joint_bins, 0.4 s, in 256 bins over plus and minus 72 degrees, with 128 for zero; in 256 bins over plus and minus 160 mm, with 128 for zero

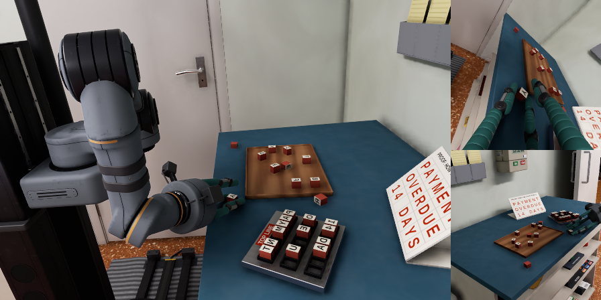R joints 11 65 54 131 26 76 -116, 423 -55 26, 48 79 -37, 19 32 93, 38. Torso joints 695. Base. Camera 457 -711 424, -6 92 -39, 100 2 -9

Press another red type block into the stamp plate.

119 132 107 138 134 114 142 75 128 128 128 128
